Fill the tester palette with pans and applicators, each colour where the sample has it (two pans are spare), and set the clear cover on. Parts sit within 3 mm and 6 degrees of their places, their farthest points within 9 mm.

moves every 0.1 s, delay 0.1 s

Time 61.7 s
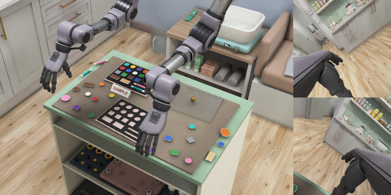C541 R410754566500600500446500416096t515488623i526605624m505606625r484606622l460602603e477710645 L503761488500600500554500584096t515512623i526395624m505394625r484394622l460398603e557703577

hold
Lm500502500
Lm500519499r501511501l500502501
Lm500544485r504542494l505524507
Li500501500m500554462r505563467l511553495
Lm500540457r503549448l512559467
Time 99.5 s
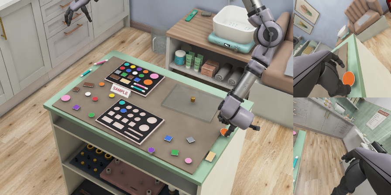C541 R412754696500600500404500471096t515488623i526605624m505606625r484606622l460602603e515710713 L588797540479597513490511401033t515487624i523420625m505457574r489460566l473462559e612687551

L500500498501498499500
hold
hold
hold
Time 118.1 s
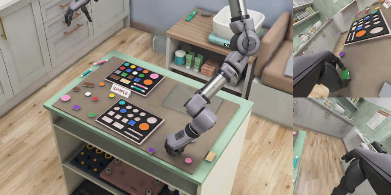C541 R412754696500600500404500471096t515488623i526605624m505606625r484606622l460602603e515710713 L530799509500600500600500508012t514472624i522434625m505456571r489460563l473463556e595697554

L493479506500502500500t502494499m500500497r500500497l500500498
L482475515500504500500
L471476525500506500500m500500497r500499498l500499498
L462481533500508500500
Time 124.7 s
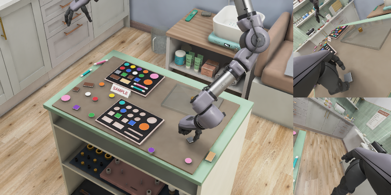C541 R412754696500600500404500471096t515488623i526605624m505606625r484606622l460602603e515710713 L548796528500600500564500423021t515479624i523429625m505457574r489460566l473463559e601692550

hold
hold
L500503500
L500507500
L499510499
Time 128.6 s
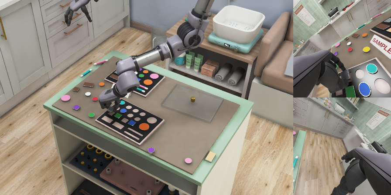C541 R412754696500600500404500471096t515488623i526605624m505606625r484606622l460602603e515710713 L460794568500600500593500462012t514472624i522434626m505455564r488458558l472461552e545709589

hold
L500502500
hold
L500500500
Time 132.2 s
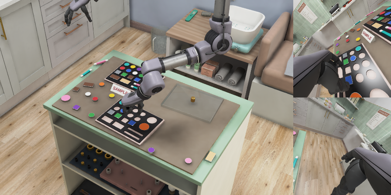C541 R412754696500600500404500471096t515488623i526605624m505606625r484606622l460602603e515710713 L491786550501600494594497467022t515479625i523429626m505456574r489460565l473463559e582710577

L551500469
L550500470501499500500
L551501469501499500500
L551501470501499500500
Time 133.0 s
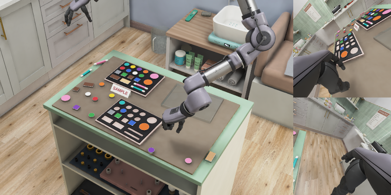C541 R412754696500600500404500471096t515488623i526605624m505606625r484606622l460602603e515710713 L533786526501600497595499470022t515479625i523429626m505456574r489460566l473463560e611687550

L551502470502499500500
L551505470
L548508471501499500500
L543515475501499500500
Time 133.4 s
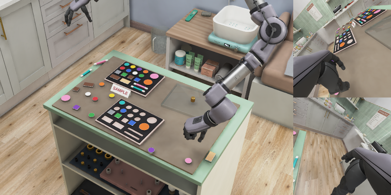C541 R412754696500600500404500471096t515488623i526605624m505606625r484606622l460602603e515710713 L554787513500600499596499471022t515479625i523429626m505456574r489460566l473463560e612677542

L535520479
L521522488
L510519495
L503513499500500500500
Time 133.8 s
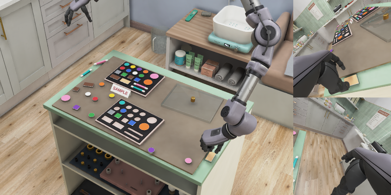C541 R412754696500600500404500471096t515488623i526605624m505606625r484606622l460602603e515710713 L567795506500600500596500471022t515479625i523429626m505456574r489460566l473463560e604684543

L501507500
L500503500
hold
hold
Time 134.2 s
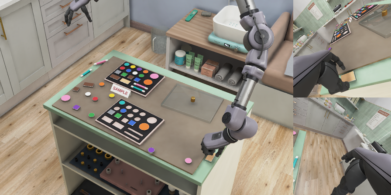C541 R412754696500600500404500471096t515488623i526605624m505606625r484606622l460602603e515710713 L567798506500600500596500471022t515479625i523429626m505456574r489460566l473463560e602686544

hold
hold
L500503499
L500507498
L499509498
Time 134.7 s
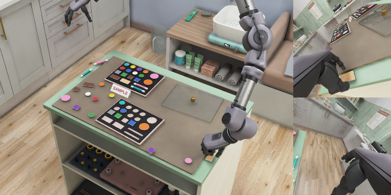C541 R412754696500600500404500471096t515488623i526605624m505606625r484606622l460602603e515710713 L567800506500600500596500471022t515479625i523429626m505456574r489460566l473463560e600687544

L499510499t501497500i500503500
L500508500t500494500i499506500
L501508501500499499500t500494500
Lt500494500i500504500
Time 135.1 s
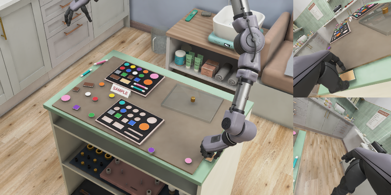C541 R412754696500600500404500471096t515488623i526605624m505606625r484606622l460602603e515710713 L566801506498600501596502471015t515474625i522432625m505456574r489460566l473463560e593690544

Lt500495500i499505500
Lt500495499
Lt500495499
Lt500495500i499504500
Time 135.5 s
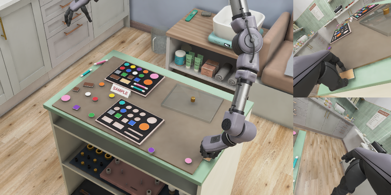C541 R412754695500600500404500471096t515488623i526605624m505606625r484606622l460602603e515710713 L566801506498600502596502472008t515468624i522434625m505456574r489460566l473463560e593690544

Li499505500
L505504499t500496500
L504500500t500495500
L500492501498498498500t500495500i499507500
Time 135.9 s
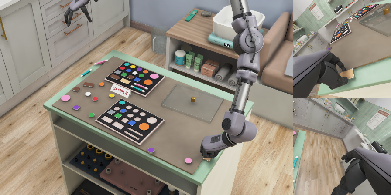C541 R412754696500600500404500471096t515488623i526605624m505606625r484606622l460602603e515710713 L566801506499600501596501472004t515464625i522434626m505456574r489460566l473463560e595689544

L492484504498496499500t500495500i499508499
L478479510499490499500t500495500i499506500
L466482516500485499500t500496500i499506500
L459487520500482500500i499506500
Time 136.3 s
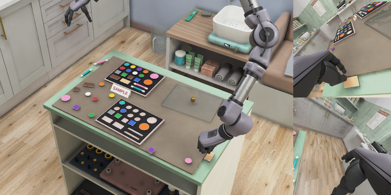C541 R412754696500600500404500471096t515488623i526605624m505606625r484606622l460602603e515710713 L557793510501600500599499487000t515458625i521444626m505456574r489460566l473463560e610682544

L457492521500481501500i499507499
L458495520500481501500t501495498i500505498
L459498519500482501500t501491497i499508497m500500497r500500497l500500498
L456499519500481501500t501494498i500504498l500500497
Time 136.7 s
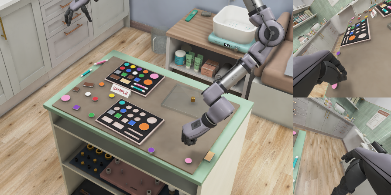C541 R412754696500600500404500471096t515488623i526605624m505606625r484606622l460602603e515710713 L542791517501600501599499510000t515457624i521447626m505456573r489460565l473463559e613688554

L456500520499481501500m500500497r500500497
L455501520499480500500m500500497r500499498l500500498
L455502521500480500500m500500497r500499498l500499498
L455501520500480500500
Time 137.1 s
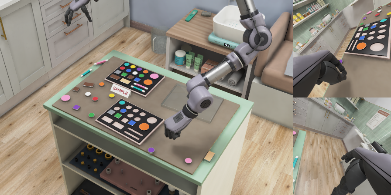C541 R412754696500600500404500471096t515488623i526605624m505606625r484606622l460602603e515710713 L521791526500600501592500539000t514456624i521447625m505456568r489459561l473462555e605702570

L456500520499480500500t501496499
L456501520499480500500
L455501520499480500500
L455500519500480500500i500504499
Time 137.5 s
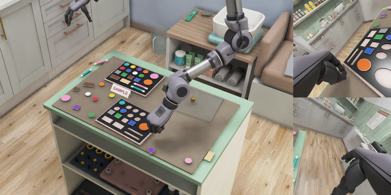C541 R412754696500600500404500471096t515488623i526605624m505606625r484606622l460602603e515710713 L506791533500600500579500561000t514457624i521447625m505456568r488459561l473462555e590711584

L455500519500480500500t501497498
L457500519500481499500
L456500520499481499500
L457500519499481500500
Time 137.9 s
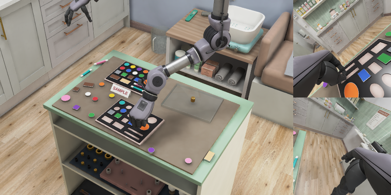C541 R412754696500600500404500471096t515488623i526605624m505606625r484606622l460602603e515710713 L487791541500600500560499580000t514457624i521448626m505456568r488459561l473462555e570714594

L457501519500481500500
L464503516500484500500
L473505512500488500500
L486507507500493500500
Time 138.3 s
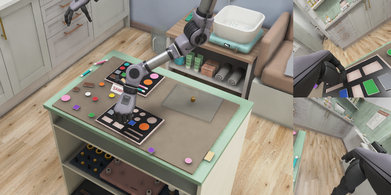C541 R412754696500600500404500471096t515488623i526605624m505606625r484606622l460602603e515710713 L472792547500600500540500592000t514457624i521448626m505456568r488459561l473462555e551711599

L494507502
L499506500i500503499
L501505500
hold
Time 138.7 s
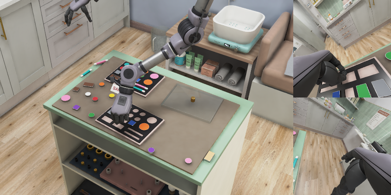C541 R412754696500600500404500471096t515488623i526605624m505606625r484606622l460602603e515710713 L471795548500600500537500593000t514457624i521448626m505456568r488459561l473462555e548710598

L500501500
hold
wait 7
L500496500t501497499i500502499
L500492500t500504500i500496500m500500502r500500501l500500501
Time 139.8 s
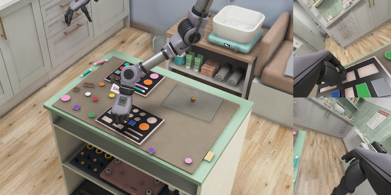C541 R412754696500600500404500471096t515488623i526605624m505606625r484606622l460602603e515710713 L471794548500600500538500593000t514457624i521448626m505456568r488459561l473462555e548710598

L500489502t500515501i501486501m500500504r500501504l500501503
L500488504t500521501i502481501m500500506r500501505l500501504
L499493505t500518500
L500500504
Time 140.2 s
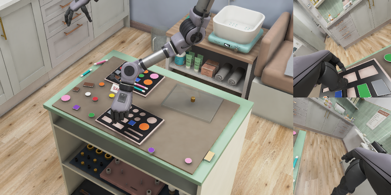C541 R412754696500600500404500471096t515488623i526605624m505606625r484606622l460602603e515710713 L470790549500600500538500593020t514478624i523429626m505456574r489460566l473463559e550711600

L500504502i500498499l500500501
L500504501t501501500
Lt501499500
hold
